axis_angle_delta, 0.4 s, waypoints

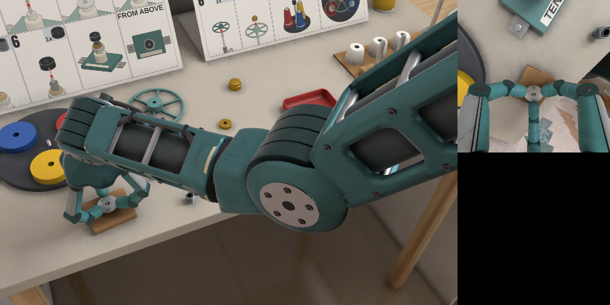R 480 285 22, 0 0 -100, -100 -7 0, 26, tips 0 -22 136, 19 11 136, -18 10 137. Camera -4 287 648, 61 -27 -74, -38 -92 1

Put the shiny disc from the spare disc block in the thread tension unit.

position: 0.0 0.0 1.4; gripper: 1.1; thumb: 0.0 0.4 -0.2; index: -0.7 -0.4 -0.4; middle: 0.8 -0.4 -0.5
